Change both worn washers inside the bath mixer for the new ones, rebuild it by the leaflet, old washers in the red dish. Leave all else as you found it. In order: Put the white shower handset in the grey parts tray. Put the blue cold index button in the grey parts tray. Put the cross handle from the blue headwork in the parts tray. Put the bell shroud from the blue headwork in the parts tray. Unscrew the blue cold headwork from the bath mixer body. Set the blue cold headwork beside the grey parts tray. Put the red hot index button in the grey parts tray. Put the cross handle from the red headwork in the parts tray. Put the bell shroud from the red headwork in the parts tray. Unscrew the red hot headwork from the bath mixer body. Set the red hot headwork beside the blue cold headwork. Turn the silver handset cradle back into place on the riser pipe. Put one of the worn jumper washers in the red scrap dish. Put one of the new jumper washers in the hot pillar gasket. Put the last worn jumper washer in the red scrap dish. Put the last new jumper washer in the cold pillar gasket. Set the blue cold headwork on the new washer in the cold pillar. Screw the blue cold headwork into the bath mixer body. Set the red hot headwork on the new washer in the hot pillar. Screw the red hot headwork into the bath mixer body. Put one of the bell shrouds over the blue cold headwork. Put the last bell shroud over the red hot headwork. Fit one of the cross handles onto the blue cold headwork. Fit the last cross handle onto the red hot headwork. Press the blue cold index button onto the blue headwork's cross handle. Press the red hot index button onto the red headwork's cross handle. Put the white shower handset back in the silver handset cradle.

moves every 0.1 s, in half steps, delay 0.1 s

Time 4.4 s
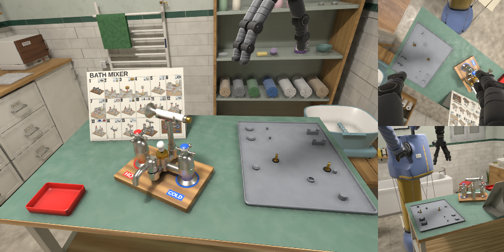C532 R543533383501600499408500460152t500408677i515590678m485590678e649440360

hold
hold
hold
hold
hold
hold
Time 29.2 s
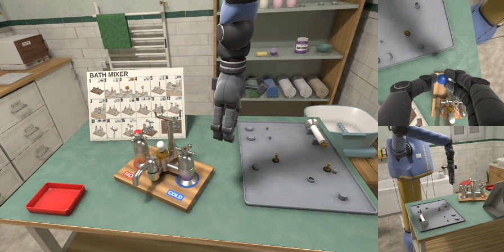C532 R521587376499600500454500411013t500482676i515516677m485518678e621462381

R604528497499494497500e604528484
R604532497500496500500e601530478
R601536495501496498500e599534476
R600540496499496497500e595540476
R596546499499496497500e591544473
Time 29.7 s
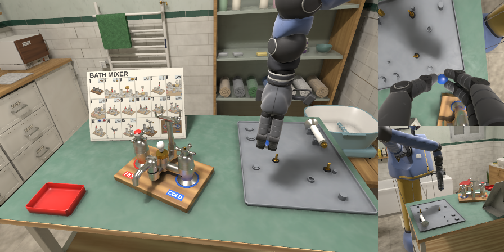C532 R550596376499600500458500409013t500482676i515516677m485518678e649470376

R593550496501496498500e591550471
R588558496501496498500e587554470
R583564497e577552470
R570572497501498498500e560554476
R554572499e550552481
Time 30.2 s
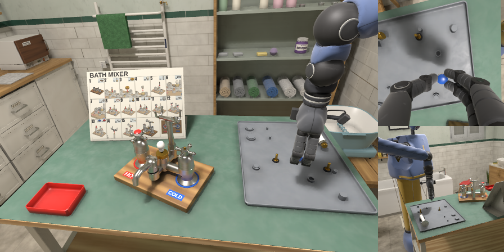C532 R573611376499600500461500408013t500482676i515516677m485518678e672483368

R534560497e531552490
R514540497e519552496
R504524498
R501514498
hold
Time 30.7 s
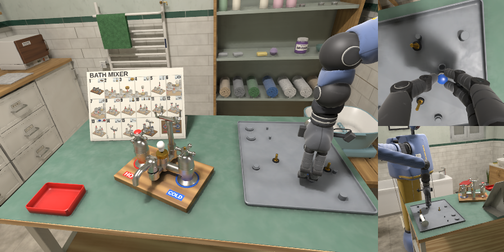C532 R581626376500600500461500408013t500482676i515516677m485518678e679495366

R498498496i500494499
hold
hold
hold
R502498497
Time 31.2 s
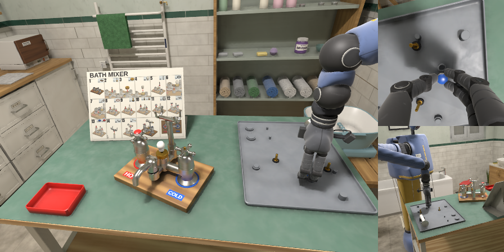C532 R581626376500600500461500408013t500482676i515516678m485518678e679495366

R505498496
R509498494
R509498494
R509498494
R509498494m500488495
